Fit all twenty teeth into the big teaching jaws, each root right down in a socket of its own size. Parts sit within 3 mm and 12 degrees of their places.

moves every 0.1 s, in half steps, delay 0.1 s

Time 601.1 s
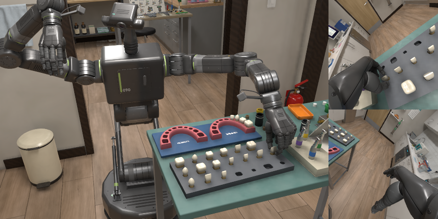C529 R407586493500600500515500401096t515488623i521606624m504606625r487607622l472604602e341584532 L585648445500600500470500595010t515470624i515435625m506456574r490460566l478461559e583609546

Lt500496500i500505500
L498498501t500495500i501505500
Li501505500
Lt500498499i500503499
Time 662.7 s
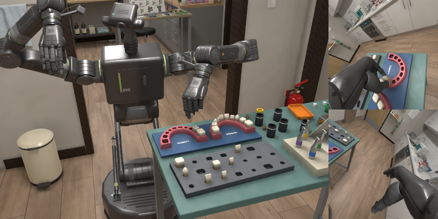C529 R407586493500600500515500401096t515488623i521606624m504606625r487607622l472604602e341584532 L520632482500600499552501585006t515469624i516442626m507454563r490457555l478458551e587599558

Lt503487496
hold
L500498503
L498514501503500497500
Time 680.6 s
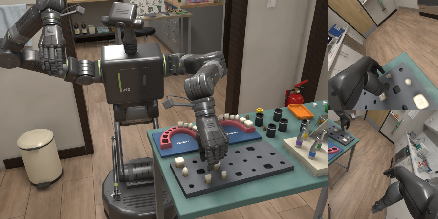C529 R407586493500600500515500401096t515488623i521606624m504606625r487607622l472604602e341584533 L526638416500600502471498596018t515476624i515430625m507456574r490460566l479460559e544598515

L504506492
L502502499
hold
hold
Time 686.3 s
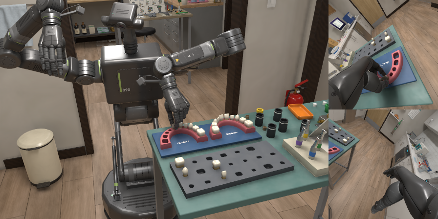C529 R407586493500600500515500401096t515488623i521606624m504606625r487607622l472604602e341584532 L505645484500600500453500588005t515468624i516440625m507455563r490458556l478459551e565582537

L503460495498502501500r500501504l500501503e502488512
L512462480498504501500m499501508r500503505l501503504
L524470460500506500500m499500505r500501505l501502505
L537480431500506500500m500499504r500500504l500500503
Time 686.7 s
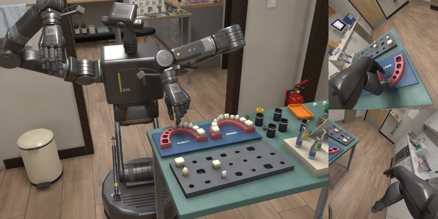C529 R407586493500600500515500401096t515488623i521606624m504606625r487607622l472604602e341584532 L505638482500600500454500589016t515475624i515431625m507456567r490459560l478460554e565580539

L548492413500506500500m500500502r500499503l500500503
L555498402500508500500m500500502r500500502e503524485
L555498399498508501500m500500502r500500502e497518484
L555496399497508500500m500500502l500500501
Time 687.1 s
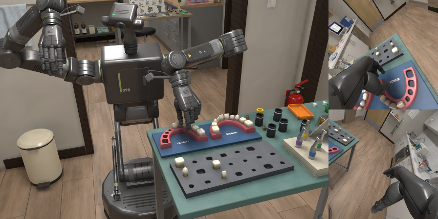C529 R407586493500600500515500401096t515488623i521606624m504606625r487607622l472604602e341584532 L514636465500600501458499591017t515476624i515430626m506456572r490459565l478461558e567584537

L553498400497508500500m500500502r500500501
L553498400497508500500
L554498398497508500500
L554498398497506500500e459522456
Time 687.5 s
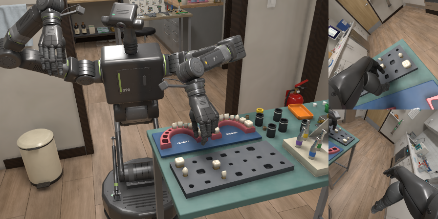C529 R407586493500600500515500401096t515488623i521606624m504606625r487607622l472604602e341584533 L526636444500600501464499593017t515476624i515430626m506456574r490460566l478461559e564589531

L552500402497506500500
L543508416497506500500
L534522434497506500500
L523522458
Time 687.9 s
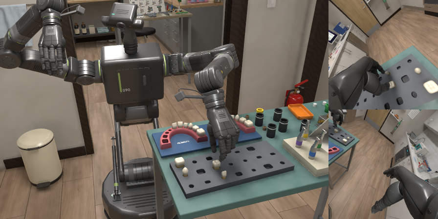C529 R407586493500600500515500401096t515488623i521606624m504606625r487607622l472604602e341584533 L536636424500600501468499595017t515476624i515430626m506456574r490460566l478461559e555595522

L512514480499502498500
L503504495
L500500500
hold
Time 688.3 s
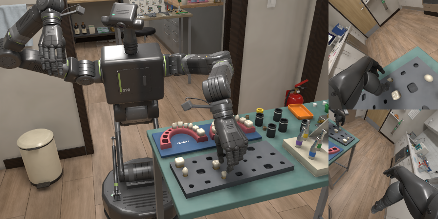C529 R407586493500600500515500401096t515488623i521606624m504606625r487607622l472604602e341584533 L540640418500600500470500595017t515476624i515430626m506456574r490460566l478461559e551599518

hold
L501524502t500498500i500503500
L501546502t500496500i500506500
L503544503
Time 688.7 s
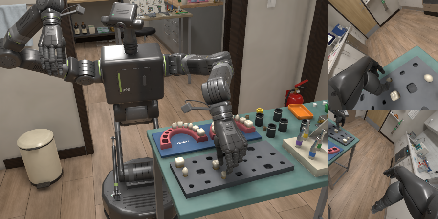C529 R407586493500600500515500401096t515488623i521606624m504606625r487607622l472604602e341584533 L539643417500600500470500595016t515475624i515432626m506456574r490460566l478461559e551600518

L501520502498500501500t500496500i500506500
L500504503t500497500i501506500
Lt500497500i501506500
Lt500497500i501506500
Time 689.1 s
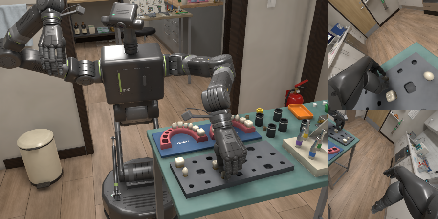C529 R407586493500600500515500401096t515488623i521606624m504606625r487607622l472604602e341584533 L539648417500600500470500595008t515470624i516439626m506456574r490460566l478461559e553603518

Lt500497500i500506500
Lt500496500i500506500
Lt500499500i500503499
Lt500495498i501506497m500500499r500500499
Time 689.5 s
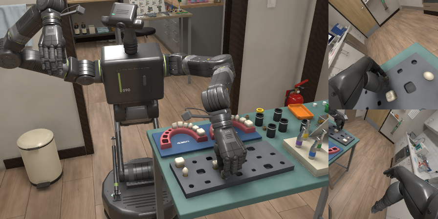C529 R407586493500600500515500401096t515488623i521606624m504606625r487607622l472604602e341584533 L539648417500600500470500595003t515468625i516444627m506456574r490460566l478461559e552603518

L503496503t501491497i502510495m500500497r500500497l501500497
L503482503t501487496i502510495
L501464504m500500497r500500497
L496448508500496500500m500500497r500500497l501499498e488474502
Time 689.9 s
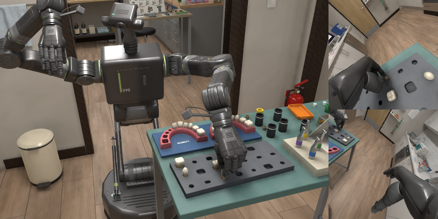C529 R407586493500600500515500401096t515488623i521606624m504606625r487607622l472604602e341584533 L539646417500600500470500595000t515467624i517447625m506456571r490460563l479461557e553602518

L491444515500492500500t502490497m500500497l501499498e488464504
L479446535500486500500m500500497r500500497l500499498
L466456560500482500500
L452468587500478500500m500500497r500499497l500500498
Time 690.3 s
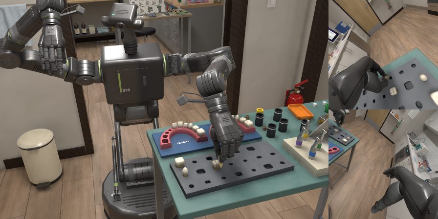C529 R407586493500600500515500401096t515488623i521606624m504606625r487607622l472604602e341584533 L536635422500600500463500593000t515466623i517447625m506456568r490460560l479460554e552595520

L439474603500476500500
L432486614500474500500m500500497r500499498l500499498e517452537
L431494615503474500500
L431498615503476500500m500499498r499499498l500499499
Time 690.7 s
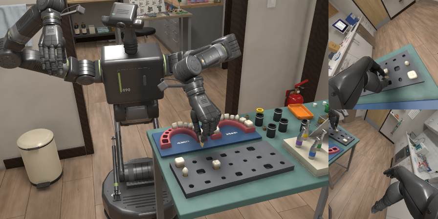C529 R407586493500600500515500401096t515488623i521606624m504606625r487607622l472604602e341584533 L523631443500600498448501585000t515466623i517447625m506456565r490459558l479459552e558586528

L432500614503476500500e491470515
L431500615503474500500e482464512
L432500614503476500500e473464509
L441502599501478502500e471470503
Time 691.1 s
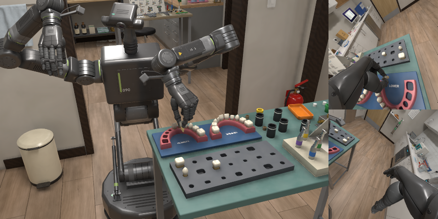C529 R407586493500600500515500401096t515488623i521606624m504606625r487607622l472604602e341584532 L509632466500600499433501574000t515466623i517447625m506455563r490458556l478459551e557579533

L456504576503482500500
L471502549503488500500
L484504528503494500500
hold
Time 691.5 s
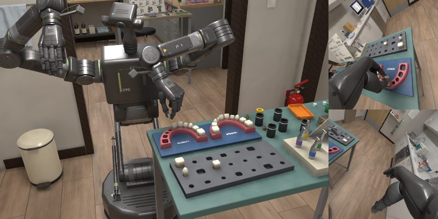C529 R407586493500600500515500401096t515488623i521606624m504606625r487607622l472604602e341584533 L501632480501600499425501567000t515466623i517447625m506455563r490458556l478459551e552574533

hold
hold
L501500502508496507500
L503502500518494513500
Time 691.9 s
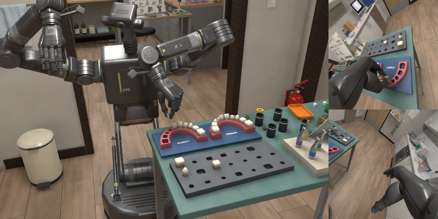C529 R407586493500600500515500401096t515488623i521606624m504606625r487607622l472604602e341584533 L500633481500600500425500566000t515466623i517447625m506455563r490458556l478459551e552574533

L507504497529490520500
L509504495533488525500
L507504497532490523500
L506504501524494517500
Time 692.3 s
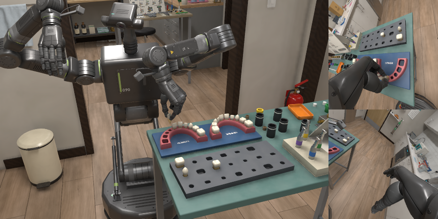C529 R407586493500600500515500401096t515488623i521606624m504606625r487607622l472604602e341584533 L501634480484597520422476558000t515466623i517447625m506455563r490458556l478459551e554578531

L504516502512496508500
L503528503t503490497i501508497r500499500
L501534502e503512495
L501532502e502508496
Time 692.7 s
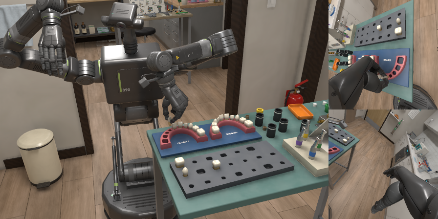C529 R407586493500600500515500401096t515488623i521606624m504606625r487607622l472604602e341584533 L501638481479594527422467554000t516466623i516447625m506455563r490458556l478459551e555582529

L501526502e502508496
L501520502e502508496
L501516502t500491498
L503512503
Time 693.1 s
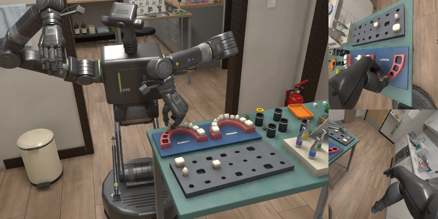C529 R407586493500600500515500401096t515488623i521606624m504606625r487607622l472604602e341584533 L501644480479594527422467554000t517465623i516446625m506455563r490457556l478459551e555584528

L503508503
hold
hold
L501500502501502502500t500494498i501504499
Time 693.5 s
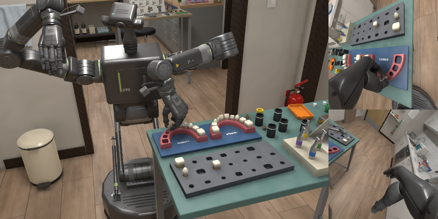C529 R407586493500600500515500401096t515488623i521606624m504606625r487607622l472604602e341584533 L501645481479594527422467554001t516467624i516447625m506455563r490457556l478459551e556584528

Lt500499500i500500501
L501500502500502500500t500500499i500499500
L501498502t500500499i499498500
L500492503t500500499i499496499
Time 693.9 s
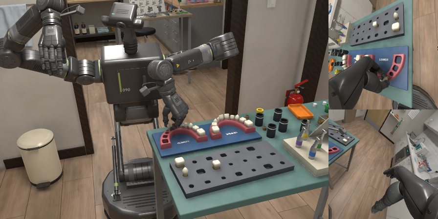C529 R407586493500600500515500401096t515488623i521606624m504606625r487607622l472604602e341584533 L501645480479594528423467554004t516470625i517447625m506455563r490457556l478459551e556584528

L500482503t500501500i499496500
L501470502500502500500t500507500i499487500m500502503r500501502l500501502
L502460496497506500500t500511500i499483500m500501504r500502506l501503503
L504460479492512496500t499508500i499487500m500501508r500501505l500502505
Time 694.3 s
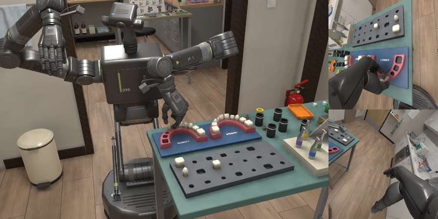C529 R407586493500600500515500401096t515488623i521606624m504606625r487607622l472604602e341584533 L501641480479594528424467555012t516474624i516438625m507456565r490458557l478459552e556583528

L507468458489520493500t499502500r500501503
L512482432488526492500m500500506r500500502l501500503e480498488
L514492409487530493500m500500502r500500502l501500502e475508479
L517496397484530493500m500500502r500500502e476514476
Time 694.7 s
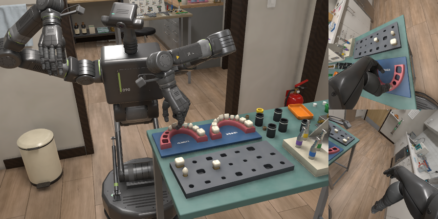C529 R407586493500600500515500401096t515488623i521606624m504606625r487607622l472604602e341584533 L503635469488596523432475569021t515478624i515428625m507457572r490459562l479461557e553582528

L518498395482530494500r500500502l500500502e477520475
L518498398482530494500r500500502e477522475
L518500398481530495500e476524473
L520496397482528497500r500501501
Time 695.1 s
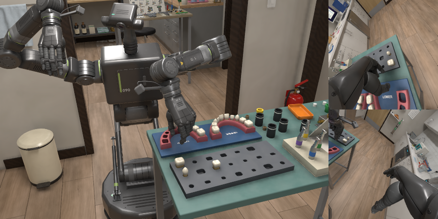C529 R407586493500600500515500401096t515488623i521606624m504606625r487607622l472604602e341584532 L506635447496599515448486584021t515478624i515428625m507457574r490459565l479461559e548585522

L519500400482528497500r500501501
L515512413483526498500
L514524432484522500500
L509524457488516502500
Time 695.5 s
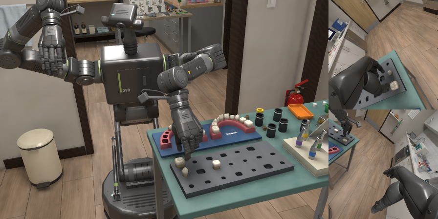C529 R407586493500600500515500401096t515488623i521606624m504606625r487607622l472604602e341584532 L510637427500600504465496594021t515478624i515428625m507457574r490460566l479461559e542592517

L505516478493508501500
hold
hold
L503500503498500501500
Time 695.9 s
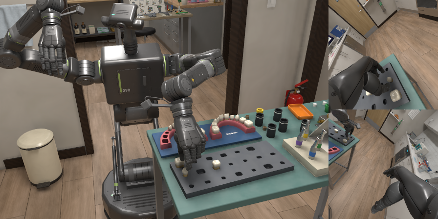C529 R407586493500600500515500401096t515488623i521606624m504606625r487607622l472604602e341584532 L511640422500600501470500595021t515478624i515428625m507457574r490460566l479461559e542596515

hold
hold
L501520502t500498500e501504502
L503540503t500496500i500503500
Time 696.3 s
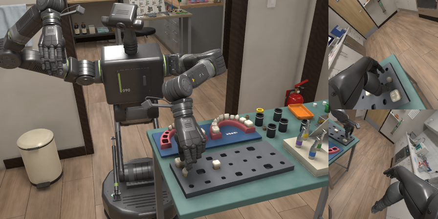C529 R407586493500600500515500401096t515488623i521606624m504606625r487607622l472604602e341584532 L511641422500600500470500595021t515478624i515428625m507457574r490460566l479461559e542596515

L503538503t500496500
L501520502t500496500
Lt500497500i500503500
Lt500497500
